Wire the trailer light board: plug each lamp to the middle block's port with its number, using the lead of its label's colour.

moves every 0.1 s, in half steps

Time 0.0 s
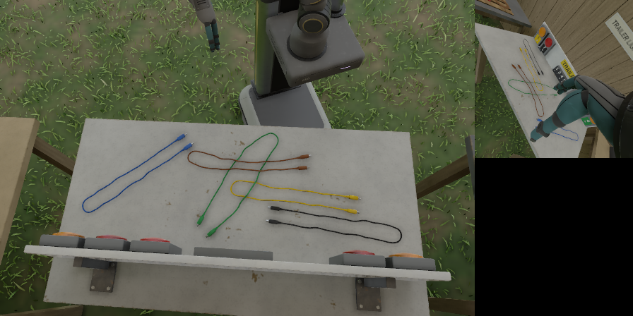C570 R477687405500600500530500405081t513490603i518589604m503590605e533670457

R500500498
Rm500499500
Ri498500500m500484499
Ri496500500m500463488
Ri496500500m501453468
Ri497500500m502464463
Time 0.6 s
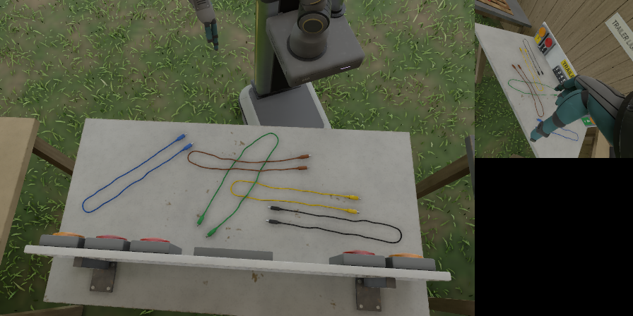C570 R477687405500600500530500405069t513490603i514589604m504553593e533670457

Rm501484473
Rm501496488
Rm500499494
Rm500500496
Rm500500497 B502497495
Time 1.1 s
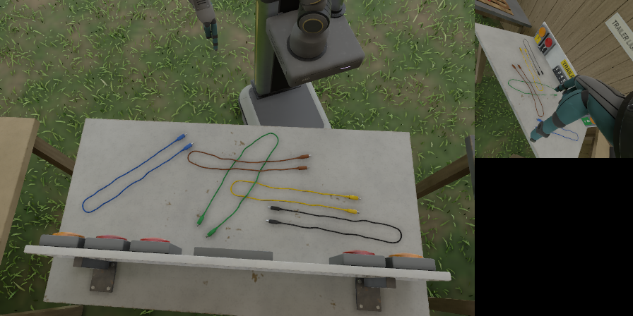C570 R477687405500600500530500405061t513489603i513589604m505537564e533670457

B507488483
B513475466
B519463449
B523455437
B525450430
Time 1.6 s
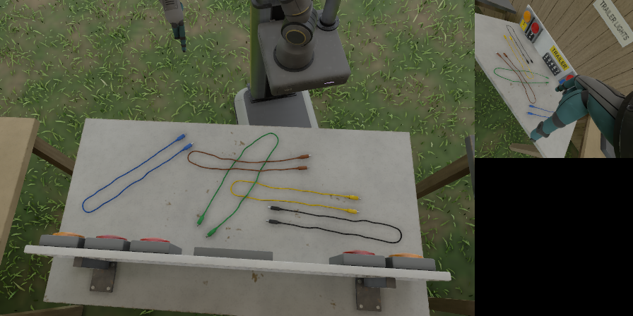C570 R458687405500600500517500402061t513489603i513589604m505537562e520670449

B526449429
B524451432
B521457440
B517467453
B512479470
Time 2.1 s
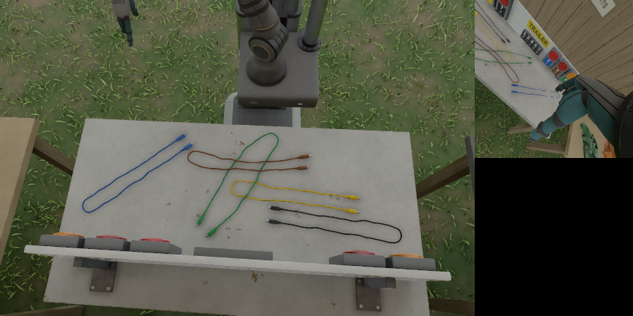C570 R423687411500600500494500400061t513489603i513589604m505537562e496670440

B505491487
hold
hold
hold
hold
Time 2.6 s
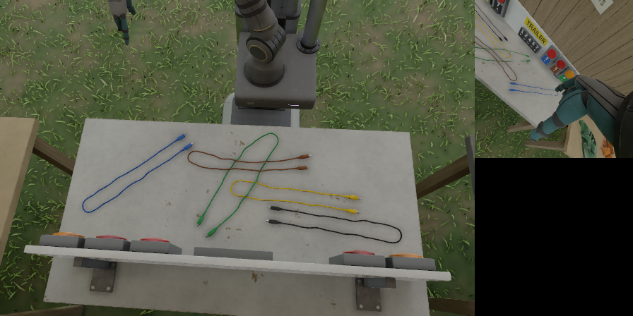C570 R423687411500600500493500400061t513489603i513589604m505537562e494670439

hold
hold
R508514479497494504500t500503501i500497501
R519532457492486509500t500508501i500492501
R534552425485474513500t500511497i500489496
R544564405482468517500t500511493i500487490
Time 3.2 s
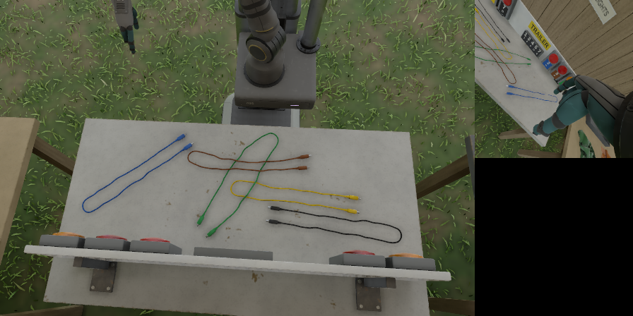C570 R425691405496600496500496400049t513497604i513580605m505537562e498668436

R549572390480466518500t500511488i500489487
R550574384478466518500t500510489i500490491
R551574382478468516500t501512492i501490495
R551572382479470514500t501511496i501491498
R551572382481472514500
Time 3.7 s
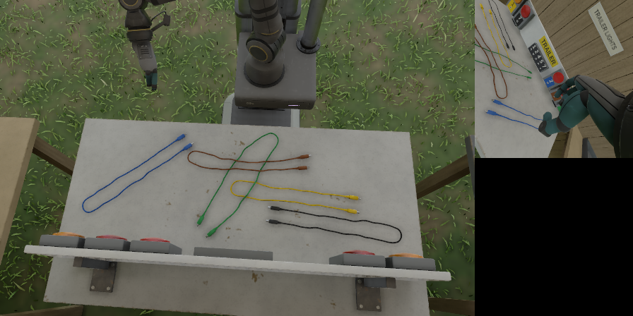C570 R436709378486596476528481406020t514516590i514561591m505537562e508666429

R551572380481474514500t500503500i500497500
R551574380483476513500
R551572380485478513500
R551572380487480514500t500502500
R551572380489480514500t500500499i500498500
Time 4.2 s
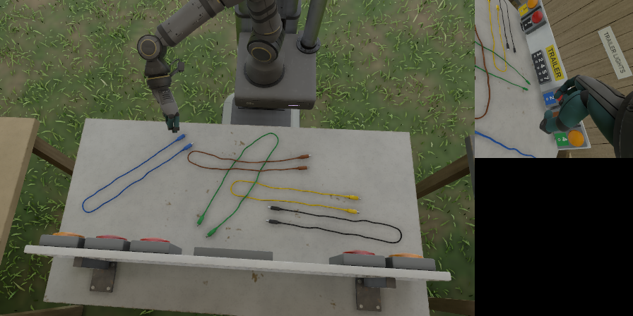C570 R447725352482591463546475415017t514519591i514559591m505537562e507666428

R551572380491484514500t500503499i501495499m500500498e436514505
R551572378493486515500t500499500i500499500m501500500
R551570378493488517500t500501500i500501500m500500501
R551570378494490519500m500500501
R551572378498492520500
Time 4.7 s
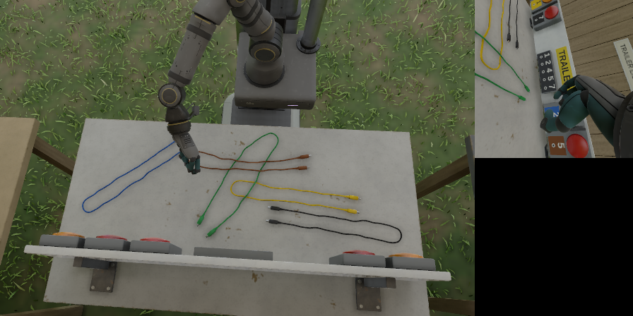C570 R458740326475587457558477422015t514520590i514558591m505537563e490671427

R551572378502494523500
R552574376503496523500
R552576376503498525500
R551580378505498527500
R548582385506500530500
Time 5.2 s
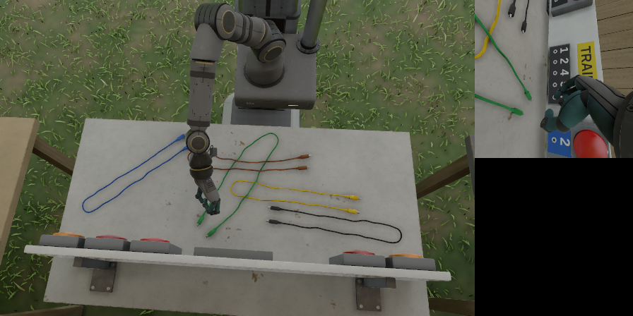C570 R468755302463583458563489423015t514520590i514558591m505537562e481681408

R539572408507500526500
R528558434504500519500
R513534464502500511500
hold
R499504496
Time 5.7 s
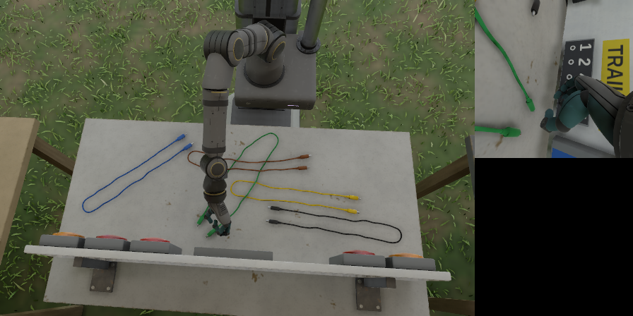C570 R474767289453579461564500423015t514520590i514558591m505537562e486687393

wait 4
R498498500
hold
R498498500
hold
hold
R495516497500498500500
R491534494500496500500
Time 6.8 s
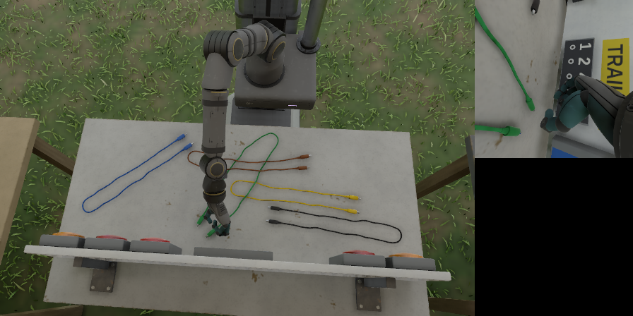C570 R473767289453579461564500423015t514520590i514558591m505537562e486688392

R489558492500494500500
R491568492500492500500
R493560494
R496542497
R498520500
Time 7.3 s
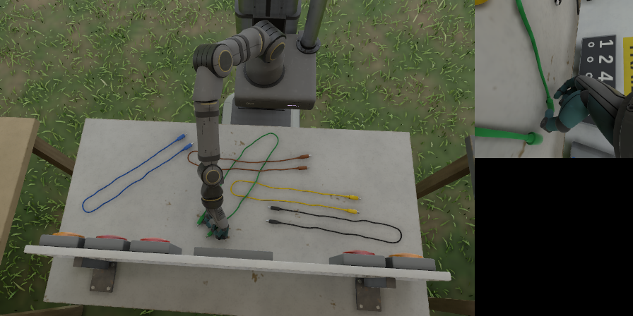C570 R472778287455579459567500426015t514520590i514558591m505537562e478697390

hold
hold
Rt501502501i500498501
Rt501504501i500496501
Ri501495500
Rt501504500i501495500
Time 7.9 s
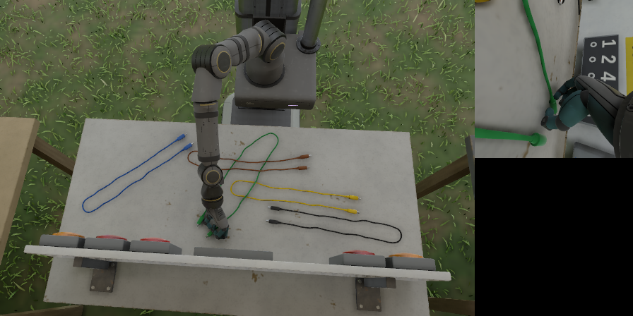C570 R471780287455579459567500426010t514523591i515555592m505537562e477698390

Ri501495500
Ri501495500
Rt500502500i500495500
Rt500502500i500495500
Rt500503500i500495500
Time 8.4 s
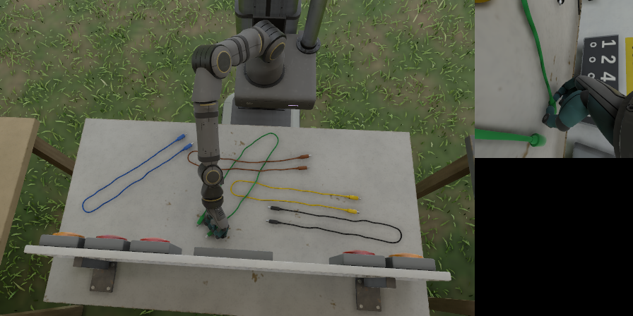C570 R472780287455579458567499426004t514526591i515549592m505537562e477698390

Rt501501499i501497499
Rt501508496i502492495m500500498
Rt502514491i503486490m500500497
Rt502516491i503485490
Rt502517491i503483490m500500497
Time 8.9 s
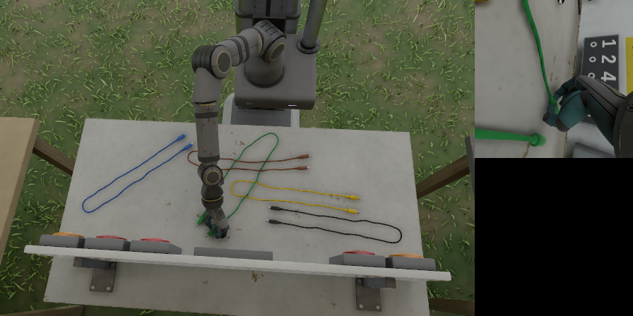C570 R472780287455579459567500426001t515528589i516548591m505537560e477698390

hold
Rm500500497
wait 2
Ri504484489m500500498
hold
R500496500
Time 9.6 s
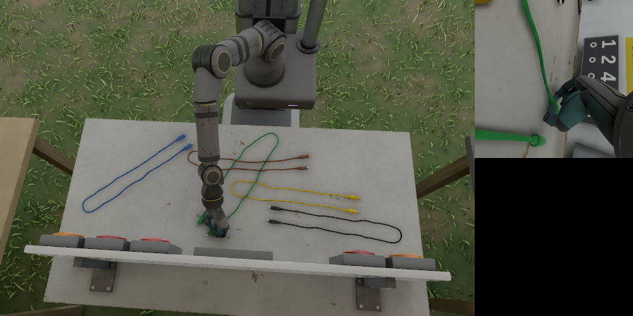C570 R472780287455579459567500426001t514528590i515548591m505537555e477698390

R506474501502494500500m500500498
R518446502504488499500
R544418505509474498500t502512494i503487492m500501498
R572408506511460496500t502508497i502491495e560442506
R600430508509448498500t501506498i501492496m500501499e544460505
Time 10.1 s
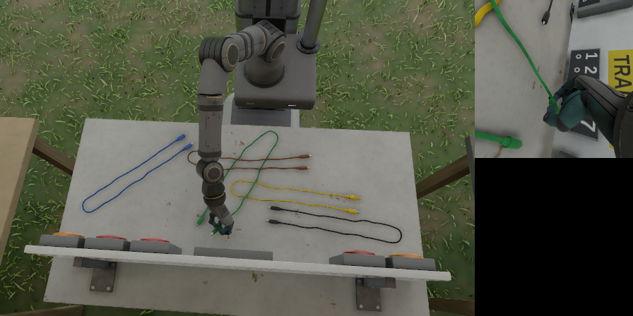C570 R478769288461581456576502435002t514528590i516548592m505537553e484690391

R615468507504442499500t501508496i502490494
R617524507496442499500t501511495i502489493
R603564505490448500500t501507497i502492495
R573580503488462500500
R543572501492476498500
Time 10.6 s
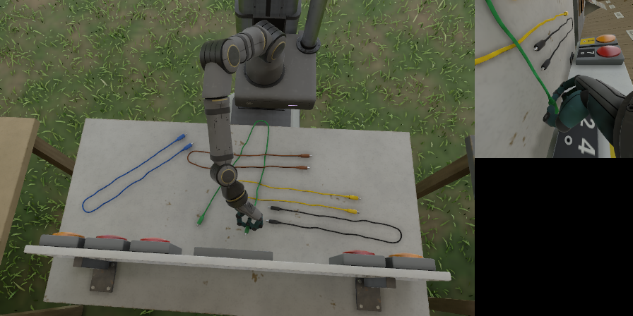C570 R501772289481580443595501470003t514528590i517548592m505538552e482694389

R518552500
R506532501
R502516500
Rt502507497
Rt501508497i500492496
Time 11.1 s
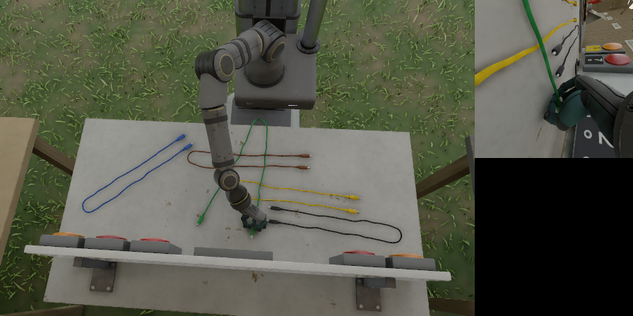C570 R504780289484579441597500474000t515532588i517542588m505538552e479700387

Ri500496499
hold
Rt500501502i500500502m500499510
Rt500503502
hold
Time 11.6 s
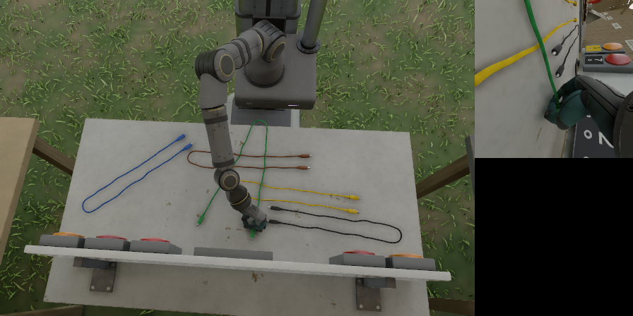C570 R504780289484579441597500474000t515533590i516542591m506536559e479700387

R498500500t500504501i500500501
Rt501505497i501495497
Rt502511492i502488492m500500497
Rt503517487i503483487
hold
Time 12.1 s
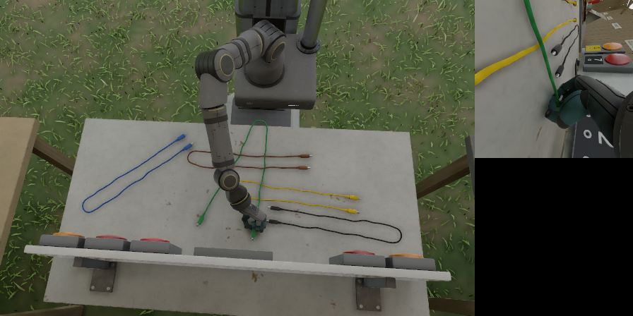C570 R504780289484579441597500474000t514535590i517542591m505537560e479700387

Rt503514491i503487490
Rt501503497i500500497m500500501
Rt500489500i498513500m500500503
Rt500485502i498517501
hold
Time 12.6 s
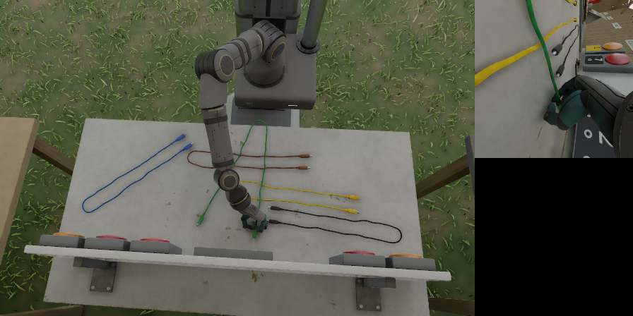C570 R504780289484579441597500474004t514527590i515552591m506537561e479700387

Rt500491502i499510501m500500501
Rt500495500
Ri500501500
Rt501497499i500499500
Ri500498499
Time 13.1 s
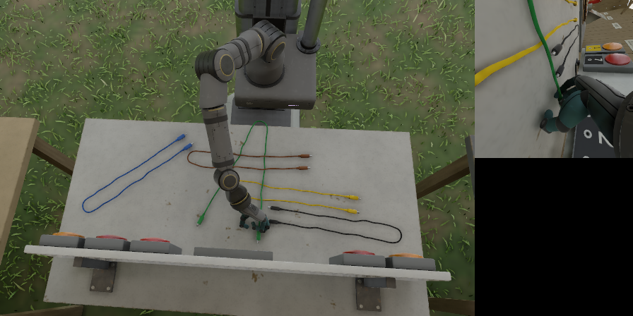C570 R504780289484579441597500474017t514519591i514561592m506537562e479700387

Rt500503499i500497499
Rt500507499i500495498m500500497
Rt500506499
Rt500499501i500501501m500500501
hold
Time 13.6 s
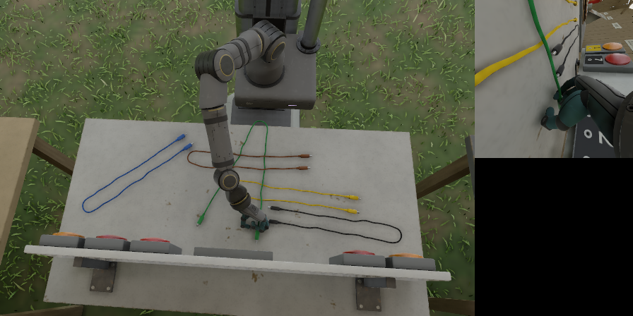C570 R504780289484579441597500474011t514523590i514556591m506537560e479700387

Ri499504501
Rm499500502
Rt500499500
hold
hold
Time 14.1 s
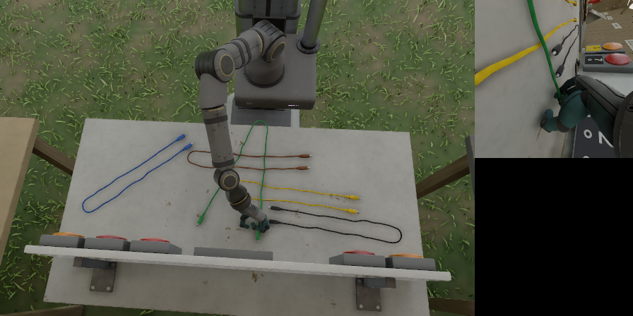C570 R504780289484579441597500474016t514520591i514560592m505537563e479700387

hold
R502498500t500495500i500505500
R504496501t499489500i499511499
R507494504t499487504i499517503m501500499
R507492506t499490504i499512504
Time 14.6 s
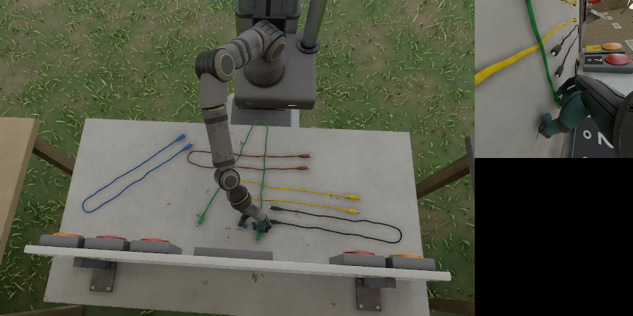C570 R505779289484579441597500474030t513511592i513571592m505537563e479699387

R507490507i500504503
R506486509i500498501
R505482513i500497500
R505478517i500498500
R506472522
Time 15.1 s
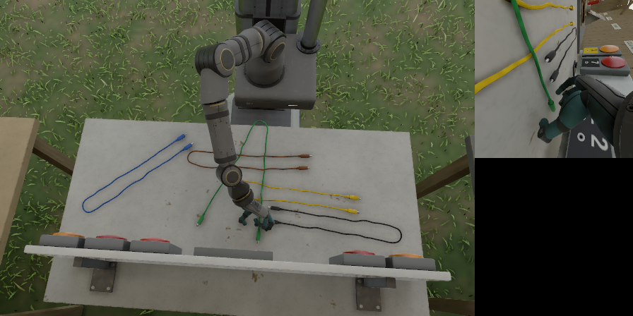C570 R506776291484579441597500474037t513505595i513574595m506537562e479696389

R505468524
R504474519
hold
hold
hold
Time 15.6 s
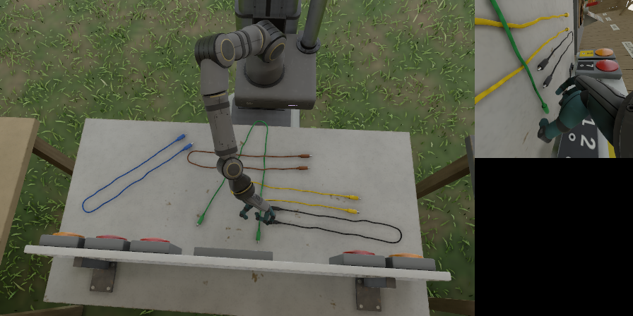C570 R507772295484579441597500474037t513505595i513574595m506537562e480692393

R500488498502510498500t500502498i500497497
R502478498505522495500t501508496i501491496
R504474499509540487500t501512496i501488497
R504476499512552482500t501512498i501489499
R504482499512562480500t500503499i500498499
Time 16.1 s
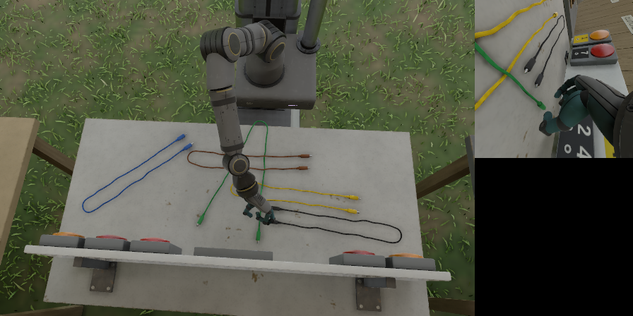C570 R507768295477584450587495452019t514517591i514561592m506537562e484688394

R504484499513564478500i500498500
R504488499511566478500t500500499i500498500
R502490498509566475500t500501500
R502492498507566475500t500503500
R502492498505564475500t500502500i500497499
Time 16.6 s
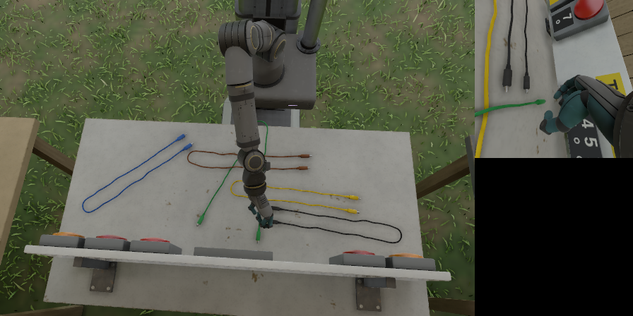C570 R508766295473591469552487416017t513518591i514559592m506537562e495681394

R502494498503564474500t501506499i501494498m500500498e554484495
R502496498503564474500t501500500i500499500m499500500
R500498498501566474500t501500500i500503500e532496494
R503498496501566474500i499504501m500500501
R500498498499566473500
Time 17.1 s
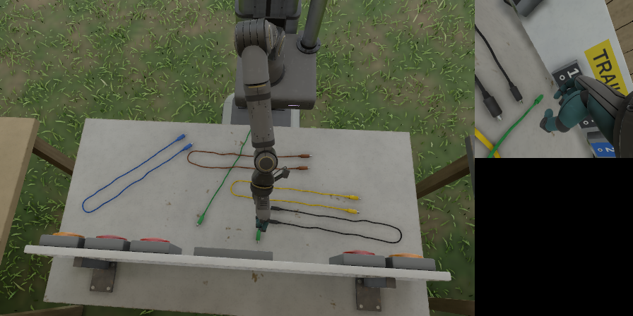C570 R508766295479596481509483402015t514520590i514558591m505536562e505679393

R500500498497564473500
R500502498495564473500
R500502498493564472500
R500502498493564474500
R498502498491562474500
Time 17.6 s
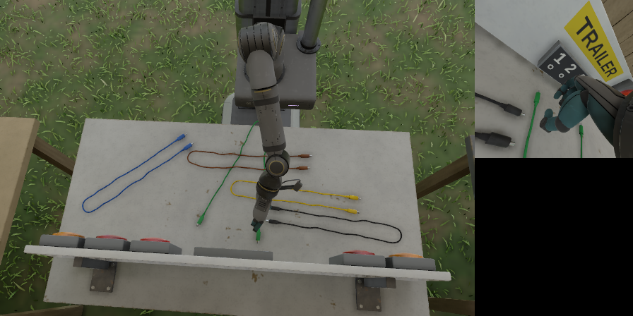C570 R509766295493599485454483413015t515520590i514559592m505537562e507681390

R500504498489562473500
R498506498485562473500
R500506498483562474500
R498506498483564474500
R500508498480562476500
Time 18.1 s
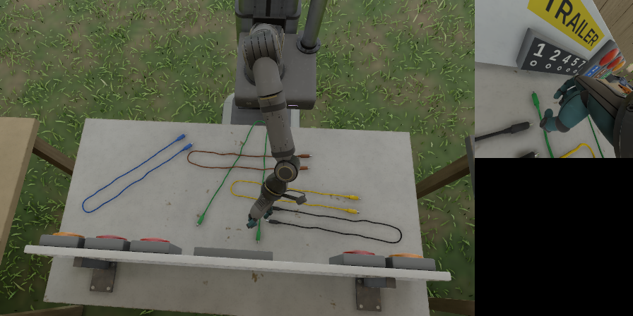C570 R509767294504597474417489446016t515520590i514559592m505537562e510683387

R500508498478562477500
R502512498475562481500
R503512496473562480500
R501516496473562484500
R501518494472560486500
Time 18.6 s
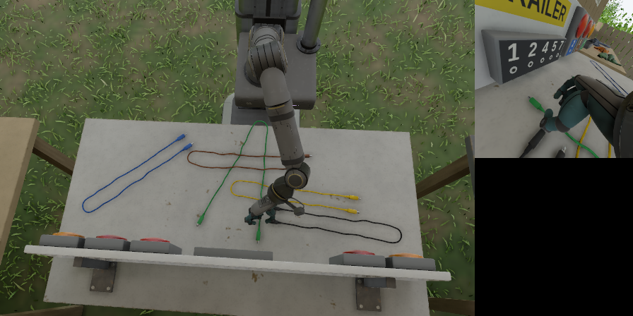C570 R510770293501589455401496491016t515520590i514559592m505537562e514688382

R501522494477550491500
R502522492483536493500
R499516494
hold
hold
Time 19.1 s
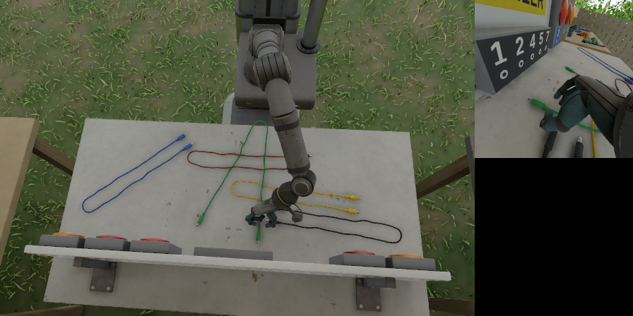C570 R510773291494585447401500511016t515520590i514559592m505537562e517693378

hold
R496506491
R492514480
R488528471
R488536469
R490536478
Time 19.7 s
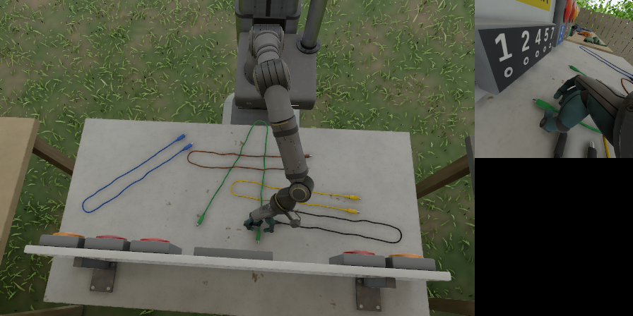C570 R509776288495585447401500511016t515520590i514559592m505537562e517698375

R495526487
R497514495
hold
hold
R502502500500500500500t500503500i500498500
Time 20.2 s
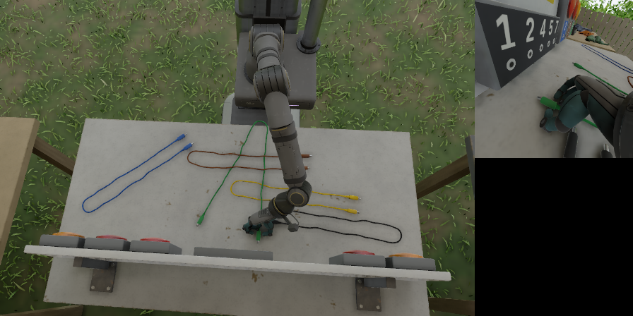C570 R508781285494585447401500511015t515520590i514559591m505537562e517701373

R502500500t500505500i500496500
R502500498
Ri501496500
Ri501496500
R500500500t500502500i501496500
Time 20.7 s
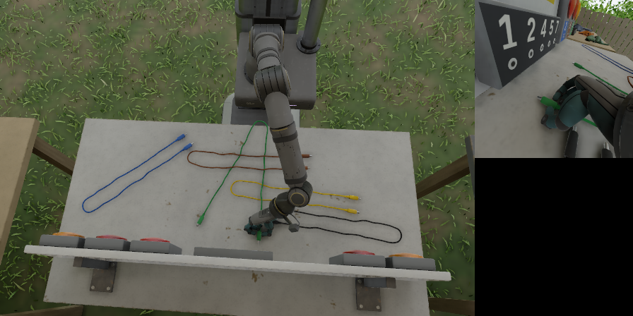C570 R508781285494585447401500511008t515524590i515554591m505536562e517701373

Rt500502500i500496500
Rt500503500i500496500
Rt500503500i500496500
R498494500t499498500i500496500
R496474501t500504498i501496498m500500499
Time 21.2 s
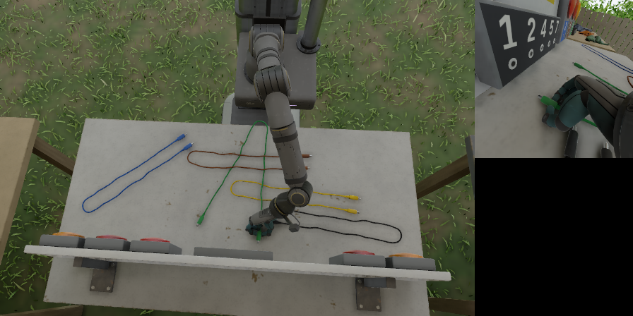C570 R508780285494585447401500511004t515526591i515549592m505537562e517701373

R491448506t501511494i502491494m500500497
R470422516498498500500t501510495i501493495
R448410524496496501500t501507497i501494497m500500497
R421422519496494501500m500500497
R405446503496492501500
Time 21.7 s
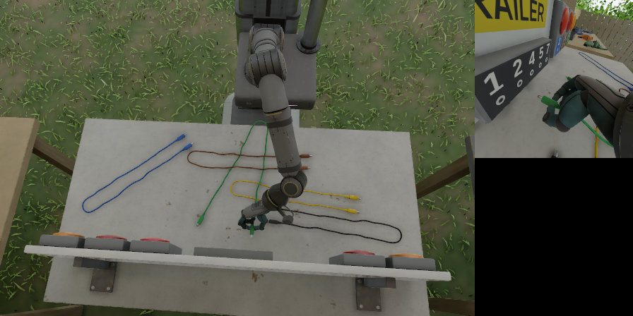C570 R501766288495584445400500509002t515528589i515548591m506537558e513690380

R422476480m500500497
R452498464
R480506467
R492504480498500500500m500500498
hold
